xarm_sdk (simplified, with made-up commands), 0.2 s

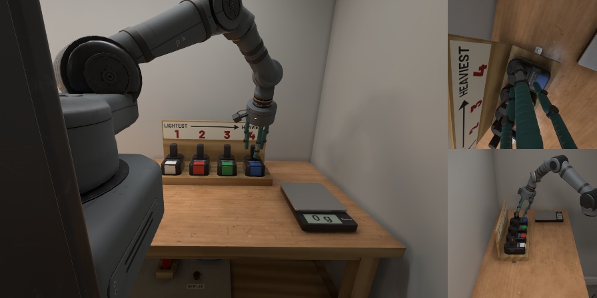R 639 -317 125, 40 0 -91, -45 -87 -20, 54. Base. Camera -136 -176 363, 95 -2 -30, -2 -100 2
arm.set_servo_cartesian([638.7, -317.1, 125.4, -167.8, -20.6, -31.7])
arm.set_gripper_position(357)
base.move(0.0, 0.0, 0.0)

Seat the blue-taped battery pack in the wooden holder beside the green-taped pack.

arm.set_servo_cartesian([625.2, -313.1, 163.4, -167.8, -20.7, -31.8])
arm.set_gripper_position(622)
base.move(0.0, 0.1, 0.0)
